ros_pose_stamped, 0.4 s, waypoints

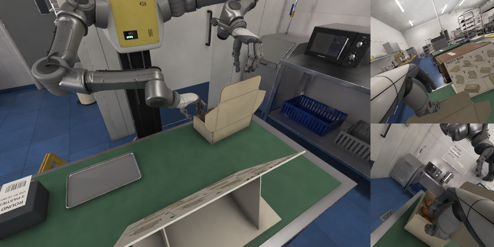R 574 77 980, 1 34 -94, -7 94 34, 26, tips 15 30 134, 25 72 136, 7 72 135, -11 73 131. L 666 224 1192, 32 -24 -92, -95 -7 -31, 29, tips 15 -28 134, 25 -73 136, 6 -73 136, -11 -74 131. Base. Camera 1110 -247 1420, -70 36 -62, 47 88 -2
right_pose: {position: {x: 0.5744, y: 0.0774, z: 0.9800}, orientation: {x: -0.036, y: 0.984, z: 0.173, w: 0.009}}
right_gripper: {position: 0.0263}
right_thumb: {thumb_x: 0.0151, thumb_y: 0.0296, thumb_z: 0.1340}
right_index: {index_x: 0.0247, index_y: 0.0717, index_z: 0.1355}
right_middle: {middle_x: 0.0068, middle_y: 0.0724, middle_z: 0.1351}
right_ring: {ring_x: -0.0112, ring_y: 0.0726, ring_z: 0.1310}
left_pose: {position: {x: 0.6659, y: 0.2240, z: 1.1917}, orientation: {x: -0.702, y: 0.682, z: -0.201, w: 0.024}}
left_gripper: {position: 0.0293}
left_thumb: {thumb_x: 0.0148, thumb_y: -0.0279, thumb_z: 0.1341}
left_index: {index_x: 0.0246, index_y: -0.0733, index_z: 0.1357}
left_middle: {middle_x: 0.0064, middle_y: -0.0734, middle_z: 0.1355}
left_ring: {ring_x: -0.0113, ring_y: -0.0742, ring_z: 0.1313}
base: {forward: 0.0000, left: 0.0000, turn_left: 0.000}

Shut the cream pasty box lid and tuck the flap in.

right_pose: {position: {x: 0.5740, y: 0.0770, z: 0.9722}, orientation: {x: -0.036, y: 0.984, z: 0.173, w: 0.010}}
right_gripper: {position: 0.0265}
right_thumb: {thumb_x: 0.0149, thumb_y: 0.0293, thumb_z: 0.1340}
right_index: {index_x: 0.0247, index_y: 0.0719, index_z: 0.1356}
right_middle: {middle_x: 0.0067, middle_y: 0.0726, middle_z: 0.1352}
left_pose: {position: {x: 0.6664, y: 0.2236, z: 1.1810}, orientation: {x: -0.702, y: 0.682, z: -0.201, w: 0.024}}
left_gripper: {position: 0.0250}
left_thumb: {thumb_x: 0.0158, thumb_y: -0.0309, thumb_z: 0.1341}
left_index: {index_x: 0.0246, index_y: -0.0693, index_z: 0.1357}
left_middle: {middle_x: 0.0064, middle_y: -0.0694, middle_z: 0.1355}
left_ring: {ring_x: -0.0113, ring_y: -0.0702, ring_z: 0.1313}
base: {forward: 0.0001, left: 0.0000, turn_left: 0.000}
